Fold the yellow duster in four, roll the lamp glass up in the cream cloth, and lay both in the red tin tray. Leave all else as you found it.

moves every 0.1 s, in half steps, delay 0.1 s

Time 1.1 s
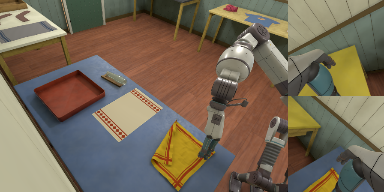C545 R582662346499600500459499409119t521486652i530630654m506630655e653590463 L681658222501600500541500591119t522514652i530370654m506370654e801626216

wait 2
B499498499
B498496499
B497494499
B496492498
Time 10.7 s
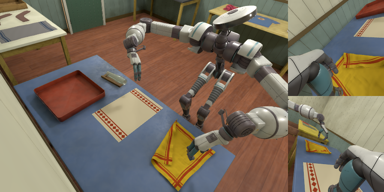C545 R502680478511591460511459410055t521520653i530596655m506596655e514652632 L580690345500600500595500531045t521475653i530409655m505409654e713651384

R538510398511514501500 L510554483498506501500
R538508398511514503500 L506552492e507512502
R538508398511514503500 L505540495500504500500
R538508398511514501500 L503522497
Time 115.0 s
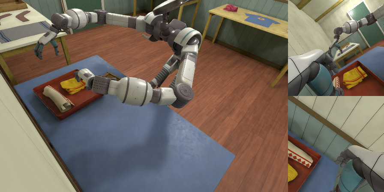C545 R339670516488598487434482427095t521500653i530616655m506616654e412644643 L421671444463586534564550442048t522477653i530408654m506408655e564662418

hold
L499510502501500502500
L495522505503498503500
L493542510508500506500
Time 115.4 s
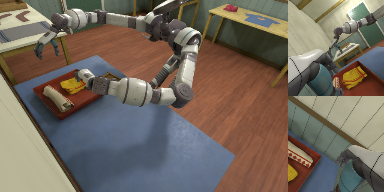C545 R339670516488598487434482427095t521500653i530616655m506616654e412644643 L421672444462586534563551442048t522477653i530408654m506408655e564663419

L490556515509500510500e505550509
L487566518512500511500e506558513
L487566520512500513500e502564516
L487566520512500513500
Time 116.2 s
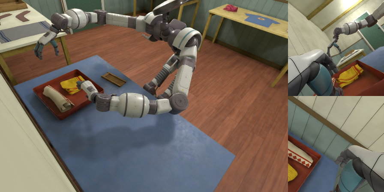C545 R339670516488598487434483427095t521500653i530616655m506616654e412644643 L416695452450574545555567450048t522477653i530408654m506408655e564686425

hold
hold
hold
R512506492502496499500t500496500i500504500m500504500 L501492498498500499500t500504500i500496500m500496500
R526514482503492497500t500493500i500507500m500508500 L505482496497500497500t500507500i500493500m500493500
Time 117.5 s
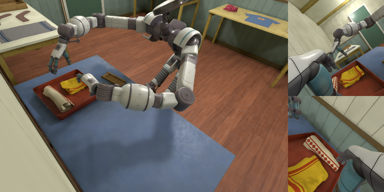C545 R367685498496600495458493410119t521487652i530630653m505630654e410648633 L425678444459584536562554443089t521497653i530387655m506387655e569669418

R560546456505484496500 L532460472493500491500e518458491
R546548466503490497500 L518474482496500495500
R531552477501494498500 L508490491
R518554484
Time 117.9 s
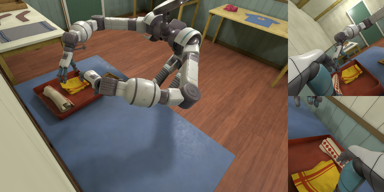C545 R380693490499600498468498405119t521487652i530630653m505630654e410651626 L432670438464588532565548441090t521497653i530387655m506387655e573660416

R508548491
R505540495
R504536499
R502532499
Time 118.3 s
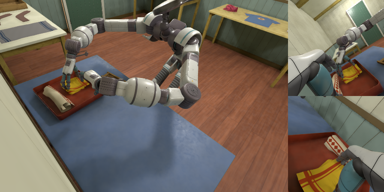C545 R383705486500600499470499405119t521487652i530630653m505630654e410656624 L432669437465588532566547441090t521497653i530387655m506387655e573660416

R500524500
R500518500
R500504500
R500490500
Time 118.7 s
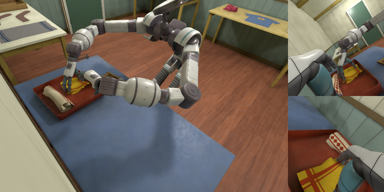C545 R384710486500600498470498405119t521487652i530630653m505630654e410659624 L432669437465588532565547441090t521497653i530387655m506387655e573660416

R500470500i499499500e498482499
R498456501e497472503
R497446503
R494442508500502500500i500501500
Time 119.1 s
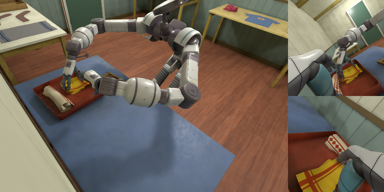C545 R383705486500600498470498405119t521487652i529629653m505630654e410656624 L432669437465588532565547441090t521497653i530387655m506387655e573660416

R482438524498508501500
R466436541496512501500
R454438557497516503500
R449436562495518504500e507470554
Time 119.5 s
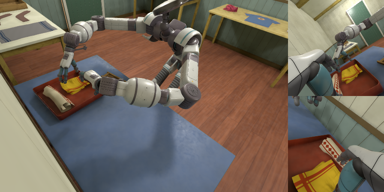C545 R379692491499600497465497406119t521487652i529631653m505630654e410651629 L432669437465588532565547441090t521497653i530387655m506387655e573660416

R446434565494518502500
R446436567496518501500
R448440565497518503500
R452444557497518503500
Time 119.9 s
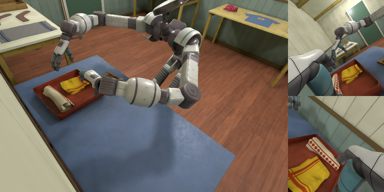C545 R368678505497600493453492412119t521487652i529630653m505630654e412646640 L432669437465588532565547441090t521497653i530387655m506387655e573660416

R464456543496514501500
R479472527498508501500e505484517
R489488512 L500500500
hold
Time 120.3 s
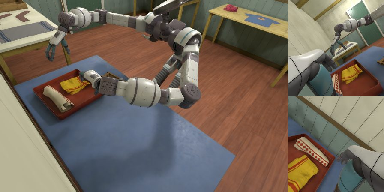C545 R360669515495599491445490417119t521487652i529630653m505630654e413643647 L432669437465588532565547441090t521497653i530387655m506387655e573660416

hold
hold
hold
hold
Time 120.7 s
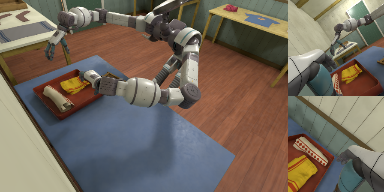C545 R359668515495599491444490418119t521487652i529630653m505630654e413642647 L432669437465588532566547441090t521497653i530387655m506387655e573660416

hold
hold
hold
hold
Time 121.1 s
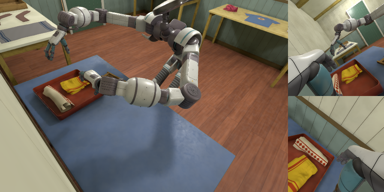C545 R359668515494599491444490418119t521487652i529630653m505630654e413642647 L432669437465588532565547441090t521497653i530387655m506387655e573660416

hold
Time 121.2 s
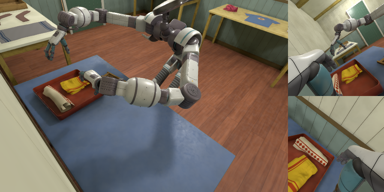C545 R359668515494599491444490418119t521487652i529630653m505630654e413642647 L432669437465588532565547441090t521497653i530387655m506387655e573660416

hold
hold
hold
hold
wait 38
done
